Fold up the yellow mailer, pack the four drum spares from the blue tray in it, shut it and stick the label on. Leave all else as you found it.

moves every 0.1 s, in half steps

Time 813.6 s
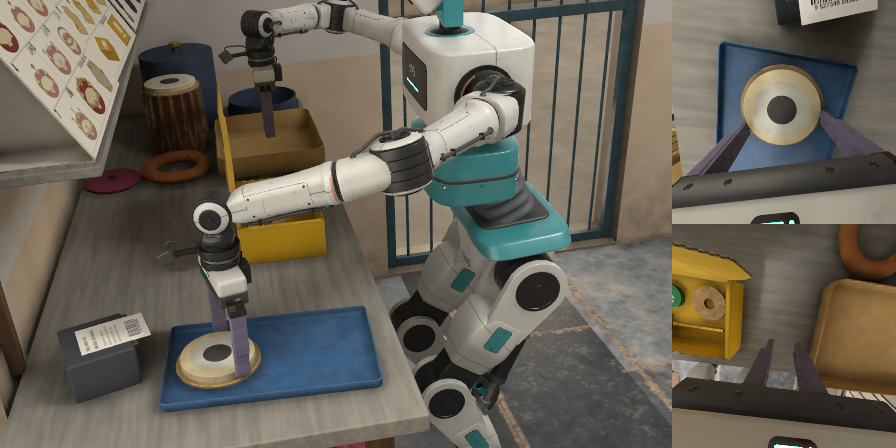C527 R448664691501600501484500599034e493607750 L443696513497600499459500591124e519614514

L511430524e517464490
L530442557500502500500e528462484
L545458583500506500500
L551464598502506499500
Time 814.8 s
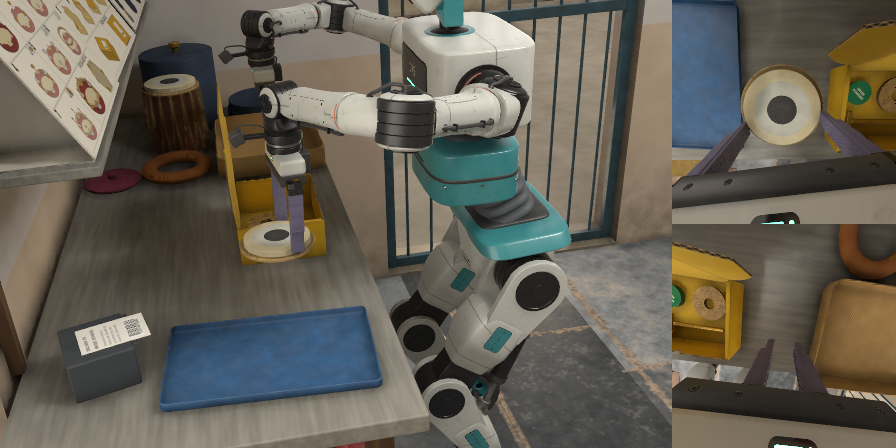C527 R448664691500600501484499599034e493607750 L467672573497600498471501596124e519597517

L489494622502508499500e430484572
L482496623503508501500e432486582
L480498622503508501500
L481498624503508501500
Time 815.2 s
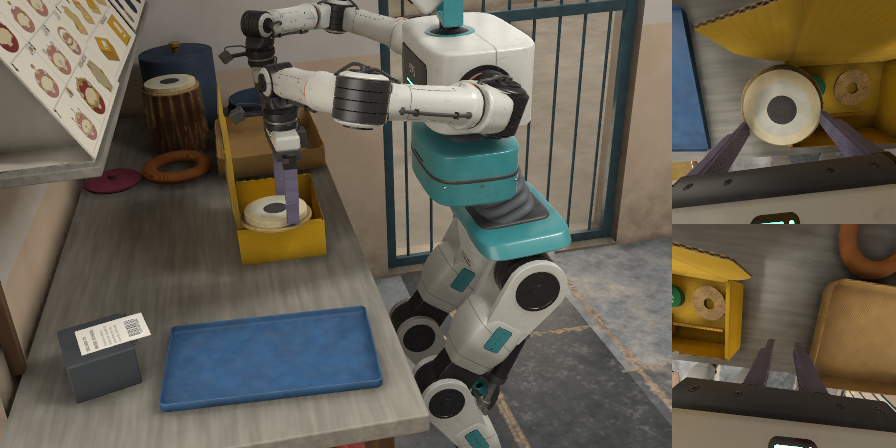C527 R448664691500600501484499599034e493607750 L464671600497600499477501597124e503594536

L481498621501510502500
L480502615501510502500
L484520597501506502500
L489546566501504502500
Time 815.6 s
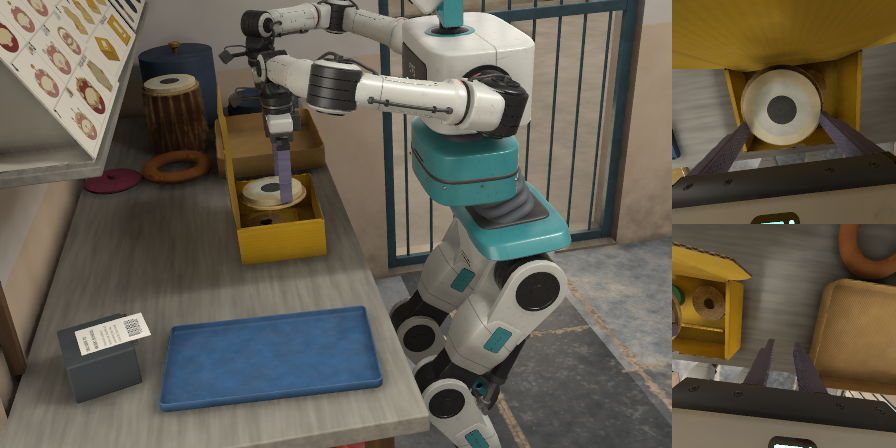C527 R448664691500600501484499599034e493607750 L461673625497600499483501599124e493596558

L492572534e485532534
L495594512e489542513
L498586501e491542505
L499556498
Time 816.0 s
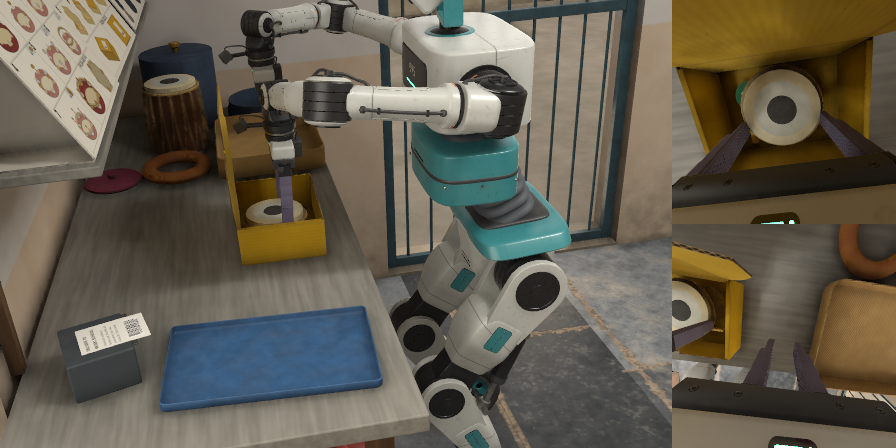C527 R448664691500600501484500599034e493607750 L460691630497600499484500599124e490605563

L499526498
hold
hold
R500500500500500500510 L500500500500500500515
hold
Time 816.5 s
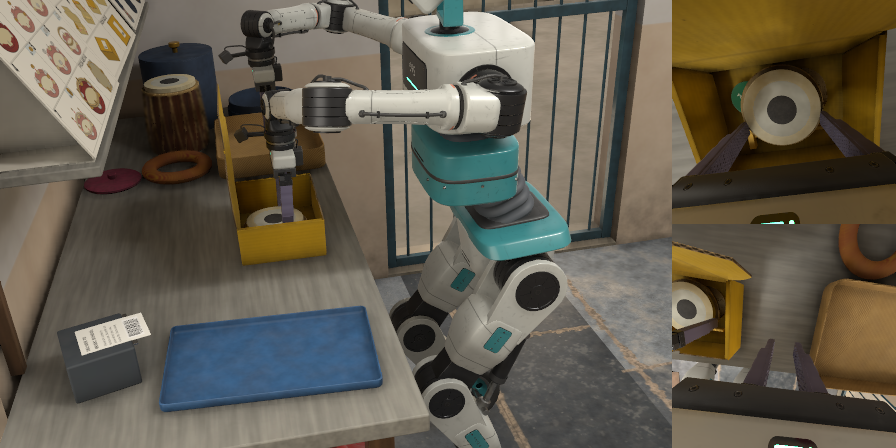C527 R448664691500600501484500599034e493607750 L460694630496600499484500599124e490607563

hold
hold
hold
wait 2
L500498500
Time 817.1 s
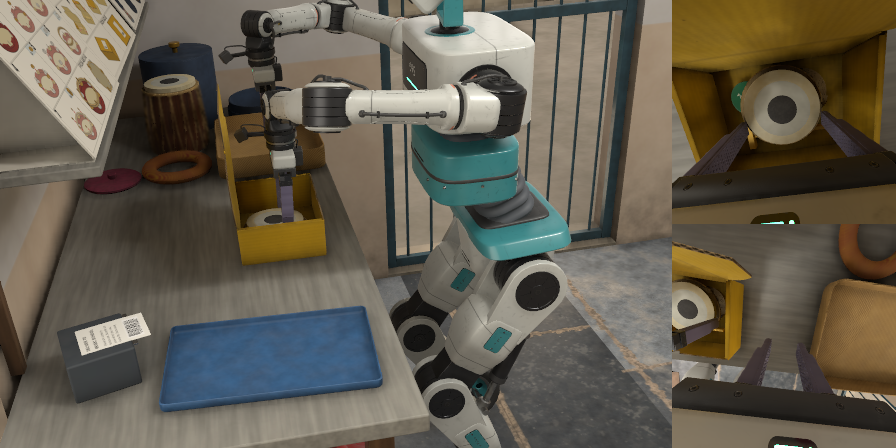C527 R448664691500600501484500599044e493607750 L460694630496600499484500599128e490607563

hold
L500494500
L500484500
L500444500
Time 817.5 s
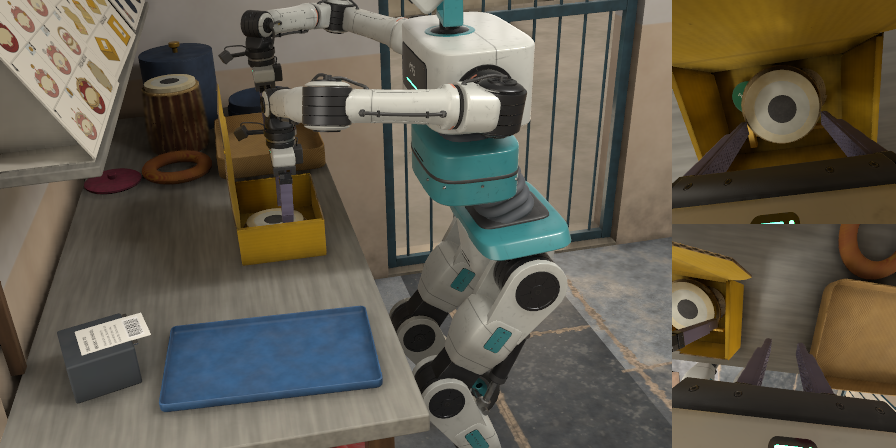C527 R448664691500600501484500599044e493607750 L460693630496600499484500599128e490606563

R499498498500504500500 L500404496500498500500
R499482489500524500500 L502398483502484499500
R500466479500546500500 L502412471502468499500
R500462475500554500500 L503426457501454497500
